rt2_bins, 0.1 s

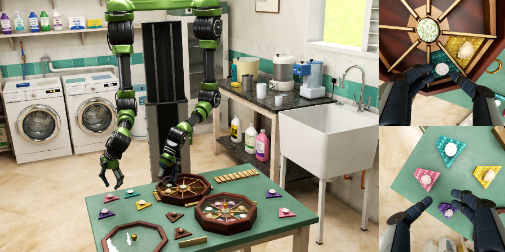R 432 -330 921, 0 0 -100, 54 84 0, 35, tips 0 -27 145, 12 25 147, -12 25 147. L 361 -60 868, 0 0 -100, 54 -84 0, 29, tips 0 23 145, 12 -25 146, -12 -21 146. Base. Camera 2063 -218 1747, -93 15 -33, 17 98 -4

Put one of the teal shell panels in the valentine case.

0 128 128 128 128 128 128 182 128 128 128 128 128 128 128 128 128 132 140 132 129 128 102 185 128 128 128 128 128 128 128 127 128 128 128 128
